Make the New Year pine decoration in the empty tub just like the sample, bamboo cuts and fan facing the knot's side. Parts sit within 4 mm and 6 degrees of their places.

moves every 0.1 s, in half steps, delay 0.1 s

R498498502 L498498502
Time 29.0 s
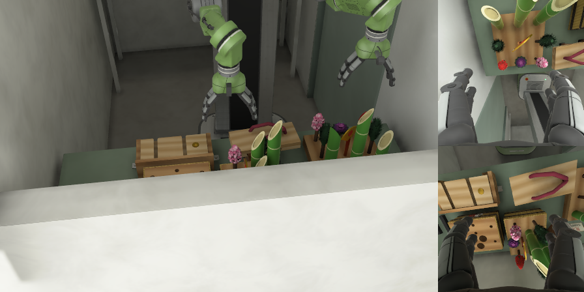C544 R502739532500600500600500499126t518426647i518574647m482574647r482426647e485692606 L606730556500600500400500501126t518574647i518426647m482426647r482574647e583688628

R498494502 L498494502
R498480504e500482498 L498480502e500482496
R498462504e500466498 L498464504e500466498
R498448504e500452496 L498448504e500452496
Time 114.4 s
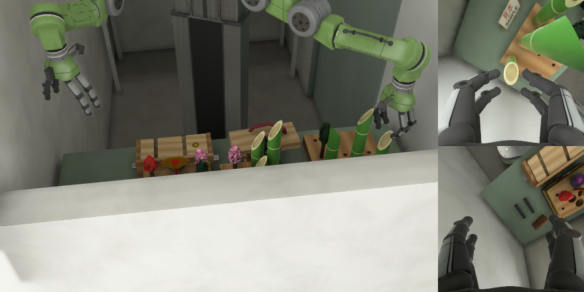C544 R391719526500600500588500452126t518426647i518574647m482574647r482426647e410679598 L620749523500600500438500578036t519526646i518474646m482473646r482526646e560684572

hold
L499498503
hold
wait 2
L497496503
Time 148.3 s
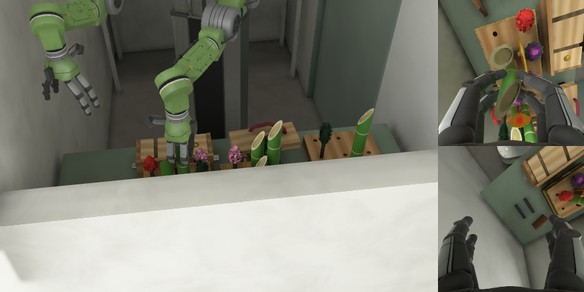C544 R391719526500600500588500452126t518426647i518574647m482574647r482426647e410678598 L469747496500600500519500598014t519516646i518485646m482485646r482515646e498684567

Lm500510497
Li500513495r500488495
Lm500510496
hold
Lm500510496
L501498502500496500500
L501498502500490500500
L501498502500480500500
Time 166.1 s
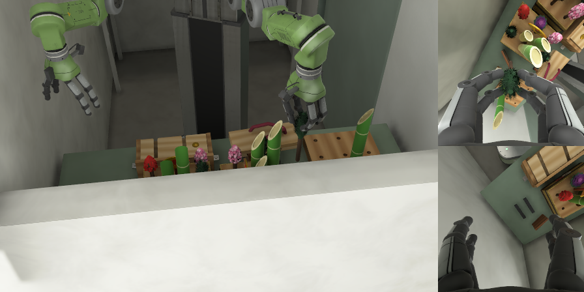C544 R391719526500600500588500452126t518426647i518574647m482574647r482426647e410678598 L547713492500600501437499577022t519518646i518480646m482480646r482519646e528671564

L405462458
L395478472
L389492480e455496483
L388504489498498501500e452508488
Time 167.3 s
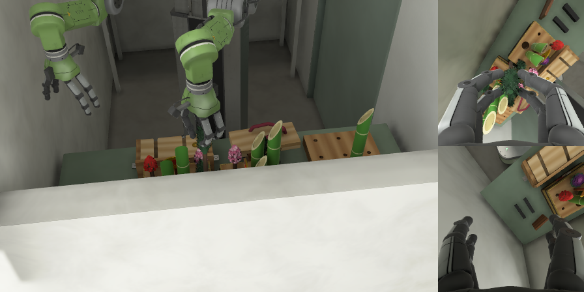C544 R391719526500600500588500452126t518426647i518574647m482574647r482426647e410678598 L483713480501600500435500576022t519518646i518480646m482480646r482519646e501666554

L394530516
L395534520
L399536525
L414536527499498503500
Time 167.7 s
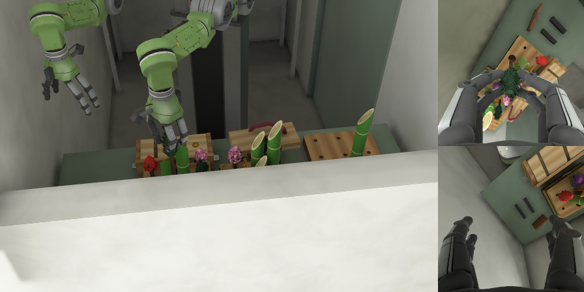C544 R391719526500600500588500452126t518426647i518574647m482574647r482426647e410678598 L463719483500600501435500576022t519518646i518480646m482480646r482519646e491667553

L433536527
L460534519t499492497i501513496m501514495r501487495
L481530512i501513496m501514496r501487496
L495524506i501512496m501513496r501487496
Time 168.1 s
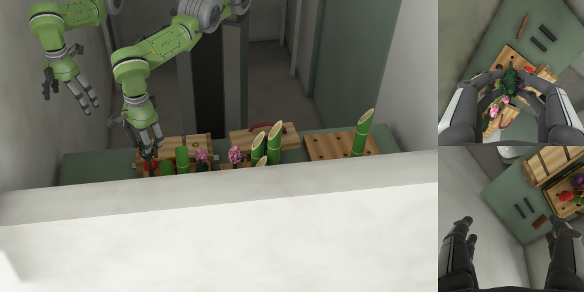C544 R390719526500600500588500452126t518426647i518574647m482574647r482426647e410678598 L445727488500600500434500575022t519518646i518480646m482480646r482519646e484669555

L501516504i501512496m501513495r501487495
L503510503i501512496m501514495r501487495
L503506501i501512496m501514495r501487495
Li501512496m501513495r501488495
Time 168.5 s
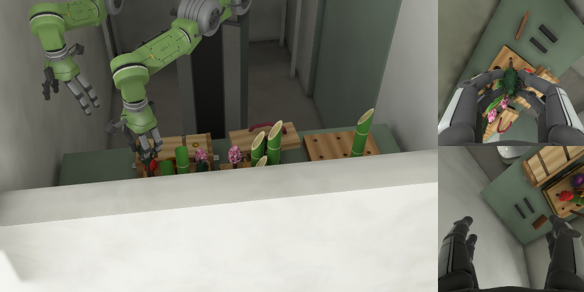C544 R391719526500600500588500452126t518426647i518574647m482574647r482426647e410678598 L445732488500600500434500575023t519519646i518480646m482480646r482519646e484671555

Li501512496m501513496r501488496
Li501512496m501513496r501488496
Li501512496m501513496r501488496
Li501512496m501513496r501487496
Li501512496m501513496r501487496
L503498503i502512496m502514496r502487496
Li502512496m502514495r502487495
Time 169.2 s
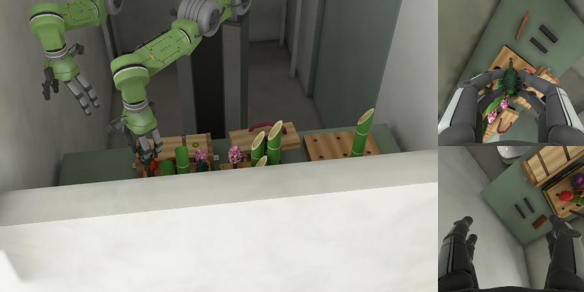C544 R391719526500600500588500452126t518426647i518574647m482574647r482426647e410678598 L445732488500600500434500575023t519519646i518480646m482480646r482519646e484672555

Li502512496m502514495r502487495
L501498504i502512496m502514495r502487495
Li502512496m502513496r502488496
Li502512496m502513496r502488496
L501508502i502512496m502513495r502488496
L501526502i502512496m502514495r502488496
L501536502i502512496m502514495r502488496
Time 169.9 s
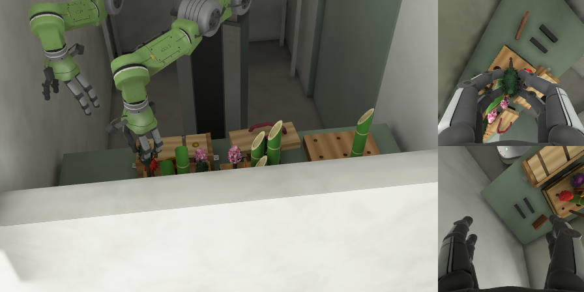C544 R391719526500600500588500452126t518426647i518574647m482574647r482426647e410678598 L445732488499600500434500575023t519519646i518480646m482480646r482519646e484672555

L499534503i502512496m502513496r502488496
L500524500i502512496m502513496r502487496
L501518502i502512496m502513496r502487496
L501514502i502512496m502514495r502487495
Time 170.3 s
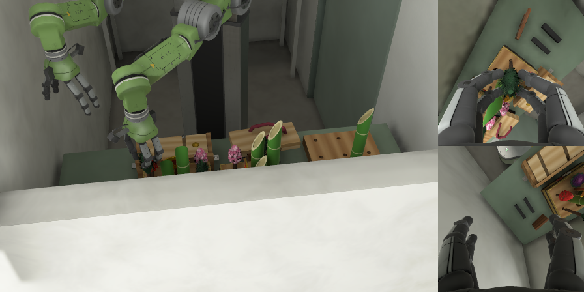C544 R391719526500600500588500452126t518426647i518574647m482574647r482426647e410678598 L445739488500600500434499575023t519519646i518480646m482480646r482519646e484675555

L501514504i502512496m502514495r502487495
L501514504i502512496m502514495r502487495
L503514501i502512496m502514495r502488495
L501512502i502512496m502514495r502488496
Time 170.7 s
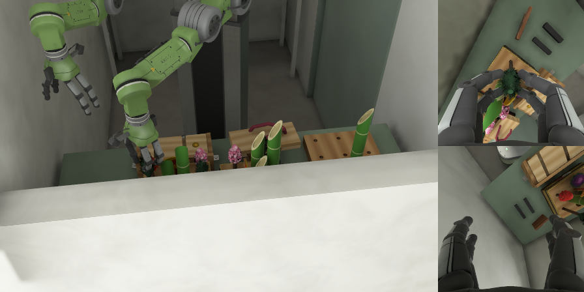C544 R391719526500600500588500452126t518426647i518574647m482574647r482426647e410678598 L444742488500600500434500575023t519519646i518480646m482480646r482519646e484676555

Li502512496m502514495r502488496
Li502512496m502513496r502488496
Li502512496m502513496r502487496
Li502512496m502513496r502487496
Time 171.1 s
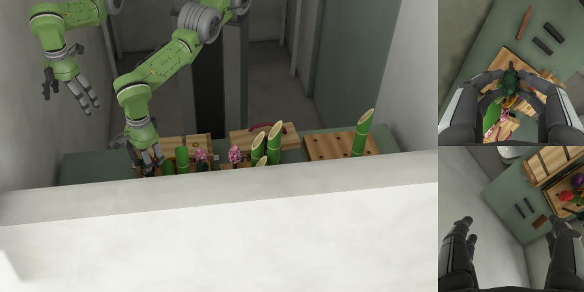C544 R391719526500600500588500452126t518426647i518574647m482574647r482426647e410678598 L444745488500600500434500575023t519519646i518480646m482480646r482519646e484677555

L503506503i502512496m502514495r502487496
L501520504i502512496m502514495r502487495
L501534504i502512496m502514495r502487495
L501542502i502512496m502514495r502487495
L501538502i502512496m502514495r502488495
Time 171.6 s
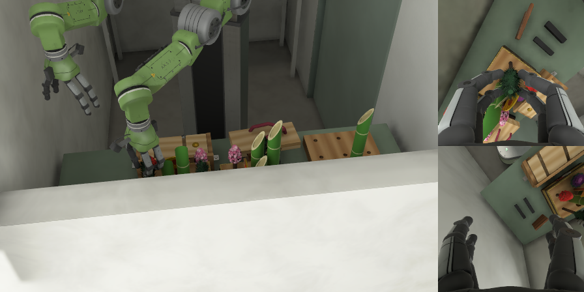C544 R391719526500600500588500452126t518426647i518574647m482574647r482426647e410678598 L444748488500600500434500575023t519519646i518480646m482480646r482519646e484678555

L501528502i502512496m502514495r502488495
L501516504t499496499i501506498m501507498r501494498
Lt500499500i500501500m500500501r500500501
Lt500501500i500499500m500499500r500501500
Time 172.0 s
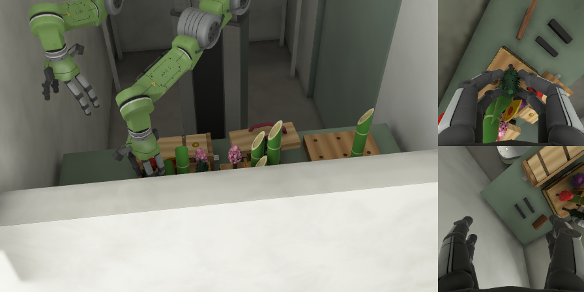C544 R391719526500600500588500452126t518426647i518574647m482574647r482426647e410678598 L444755488500600500434500575023t519519646i518480646m482480646r482519646e483680554

Lt500501500i500498500m500498500r500501500
Lt500502500i500498500r500502500
Lt500503500i500497500m500497500r500502500
Lt500504500i500496500m500496500r500504500
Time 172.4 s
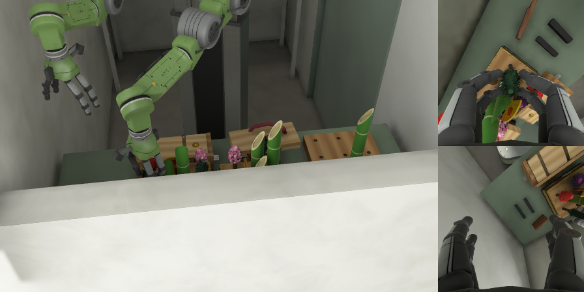C544 R391719526500600500588500452126t518426647i518574647m482574647r482426647e410678598 L444755488500600500434500575027t519521647i518478646m482478647r482521647e483681554

hold
Li500499500m500498500
hold
hold
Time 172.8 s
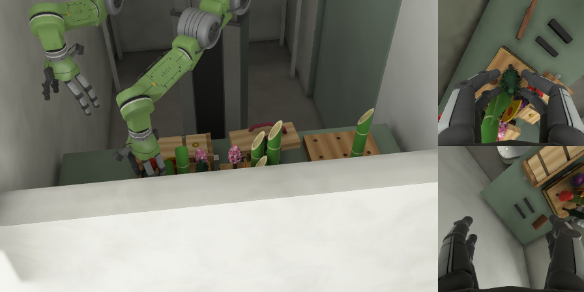C544 R391719526500600500588500452126t518426647i518574647m482574647r482426647e410678598 L444755488500600500434500575035t519525647i518474646m482474647r482525647e483681554

hold
L501482502t500503500i500498500m500498500r500502500
L501464502t500501500i500499500m500500499r500501500
L501448502
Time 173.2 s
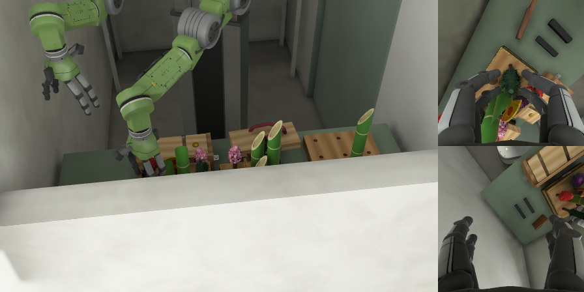C544 R391719526500600500588500452126t518426647i518574647m482574647r482426647e410678598 L444754488500600500434500575035t519525647i518474646m482474647r482525647e483680554

L505440503m500501500
L521430500500496500500
L542426499499492498500
L566426498502486499500
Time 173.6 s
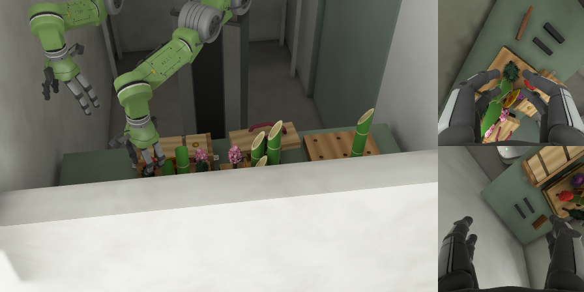C544 R391719526500600500588500452126t518426647i518574647m482574647r482426647e410678598 L445742488499600500433500575036t519526647i518474646m482474647r482526647e485676555

L586430500502482499500
L600440504502478499500
L605450513502476499500
L608458518502472499500
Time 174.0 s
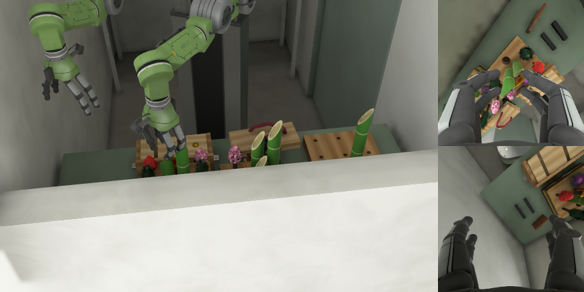C544 R391719526500600500588500452126t518426647i518574647m482574647r482426647e410678598 L461728488499600500425500566036t519526647i518474646m482474647r482526647e493671559

L610462522501470497500
L608468525501468497500
L610470524501468497500
L611472526502468499500
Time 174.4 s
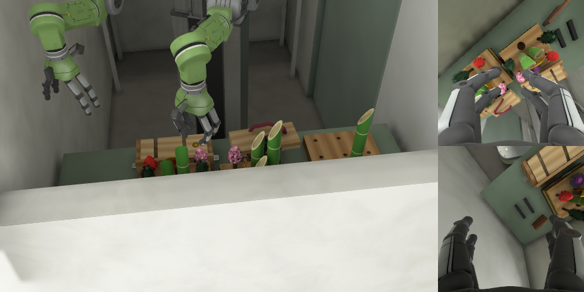C544 R391719526500600500588500452126t518426647i518574647m482574647r482426647e410678598 L483720491499600499413500550036t519526647i518474646m482474647r482526647e504669566

L611472526502468499500
L611476526502468499500
L613478525501466497500
L613480527501466497500
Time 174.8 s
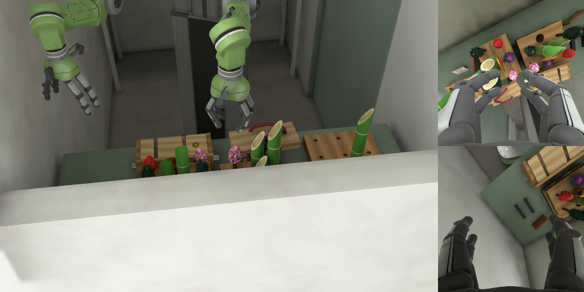C544 R391719526500600500588500452126t518426647i518574647m482574647r482426647e410678598 L506715496499600500404499529036t519526647i518474646m482474647r482526647e512671571

L611484528500466500500
L611490528500466500500
L612494530502466499500
L612498530501466497500
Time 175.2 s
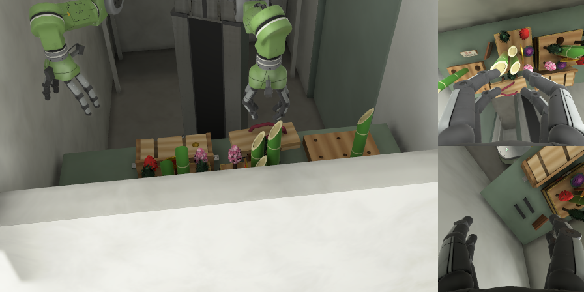C544 R391719526500600500588500452126t518426647i518574647m482574647r482426647e410678598 L529711501499600499400499505036t519526647i518474646m482474647r482526647e520674574

L610502530501466497500
L611504532501466497500
L609504533499468498500
L609506533499468498500
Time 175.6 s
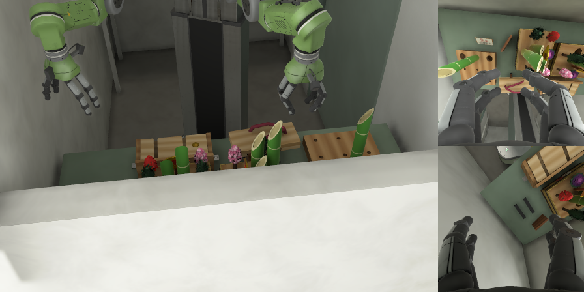C544 R391719526500600500588500452126t518426647i518574647m482574647r482426647e410678598 L549712506499600500401499484036t519526647i518474646m482474647r482526647e528674576

L609508533499466498500
L609510533500466500500
L607510534499466498500
L605514534499466498500
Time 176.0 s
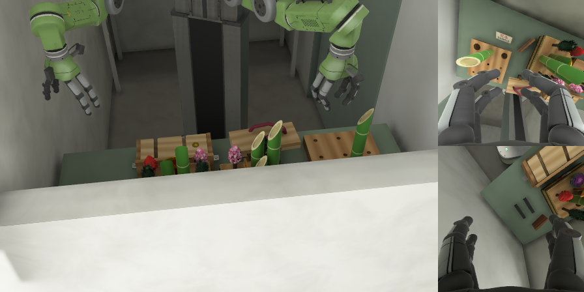C544 R391719526500600500588500452126t518426647i518574647m482574647r482426647e410678598 L575714513499600500409499458036t519526647i518474646m482474647r482526647e536674576

L600518531499468498500
L584522526499474498500e539496496
L561526521499482498500
L533526513499490498500
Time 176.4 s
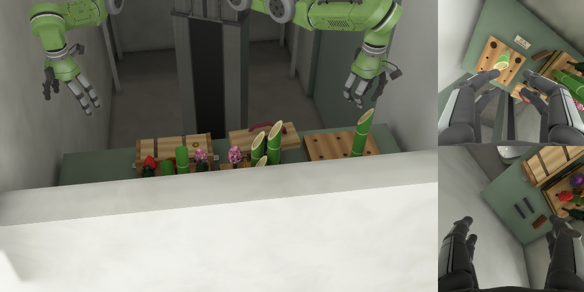C544 R391719526500600500588500452126t518426647i518574647m482574647r482426647e410678598 L595718519499600500421499439036t519526647i518474646m482474647r482526647e546674575

L510522505
L499512503
L497508503
hold
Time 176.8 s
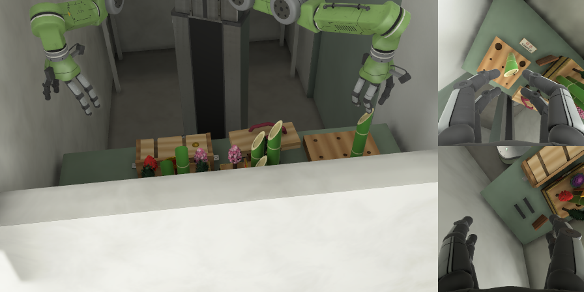C544 R391719526500600500588500452126t518426647i518574647m482574647r482426647e410678598 L600722520499600500424499435036t519526647i518474646m482474647r482526647e548676575

L499500503
hold
hold
hold
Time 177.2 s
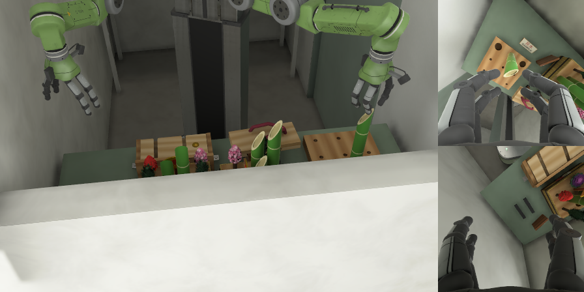C544 R391719526500600500588500452126t518426647i518574647m482574647r482426647e410678598 L600723520500600500424499436036t519526647i518474646m482474647r482526647e548676575

hold
L497496503
L495496504
hold
hold
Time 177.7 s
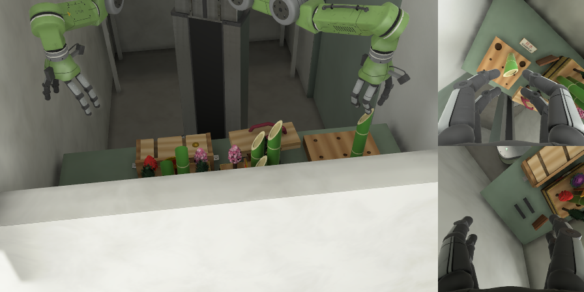C544 R391719526500600500588500452126t518426647i518574647m482574647r482426647e410678598 L599723520500600500423500436036t519526647i518474646m482474647r482526647e547676576

hold
L499514503
L498532501
L496548501
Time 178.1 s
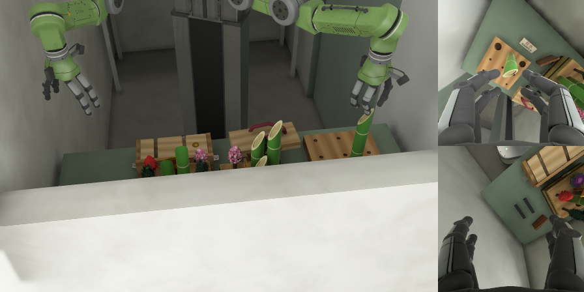C544 R391719526500600500588500452126t518426647i518574647m482574647r482426647e410678598 L599725521499600500424499436036t519526647i518474646m482474647r482526647e547676576

L497556503t500497500i500502500m500503500r500497500
L499562504t500495500i500505500m500505500r500495500
L499560504t500495500m500505500r500495500
L499546503i500505500r500496500
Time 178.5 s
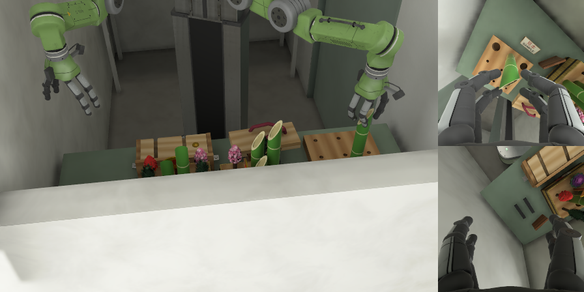C544 R391719526500600500588500452126t518426647i518574647m482574647r482426647e410678598 L599737520499600500424499436030t519522647i518476646m482477647r482523647e547682576

L499528503t500497499i500504499m500505499r500495499
L499512503t500493498i500509498m500510497r500490497
Lt499500500i500501500m500501500r500499500
Li500499501m500497501r500502501
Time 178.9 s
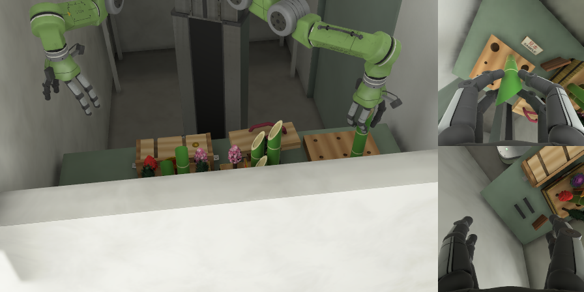C544 R391719526500600500588500452126t518426647i518574647m482574647r482426647e410678598 L599743520499600500423500436021t519518646i518481646m482482646r482518646e546686577

Lt500501501i500500501m500499501r500501501
Lt500494499i500507498m500508498r500492498
Lt500489497i500514495m500515495r500485495
Lt500497500i500503500m500503500r500497500
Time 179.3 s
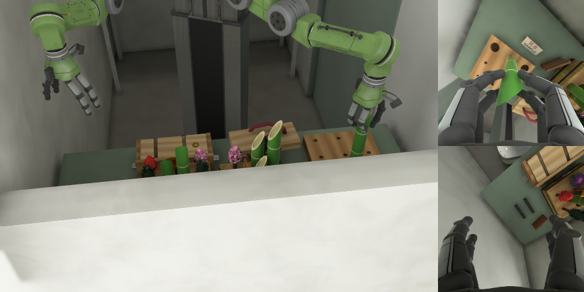C544 R391719526500600500588500452126t518426647i518574647m482574647r482426647e410678598 L599743520500600500423500436017t518517646i518484646m482485646r482516646e546686577

Lt500498499i500503499m500502499r500498499
Lt500494498i500510497m500508497r500492497
Lt500490496i500516494m500515494r500485494
Lt500490496m500514494r500486494
hold
Li500514494m500512495
